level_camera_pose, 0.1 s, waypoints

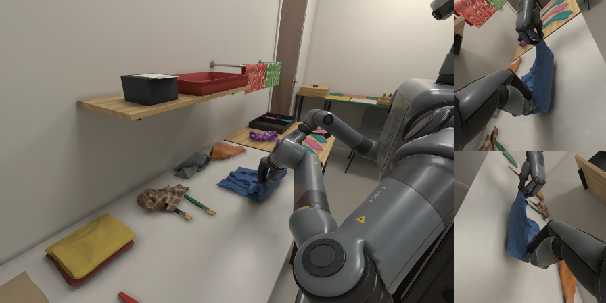R 282 428 827, -15 98 11, -89 -9 -45, 0, tips 15 39 124, 24 50 125, 6 50 126, -13 47 121. L 159 429 632, -16 98 9, 0 9 -100, 0, tips 15 -41 124, 24 -53 126, 6 -51 126, -13 -47 121. Base. Camera 1317, 1 43 90, 100 -2 0
R570607457485598511411491455000t500500500i500500500m500500500r500500500 L540607408484598509500509400000t500500500i500500500m500500500r500500500 B500500500

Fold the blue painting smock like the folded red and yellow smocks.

R565599460476596516412485455000t508542475i498475487m500485492 L534600412476596514499514401000t508459476i498528486m500515492r500499500
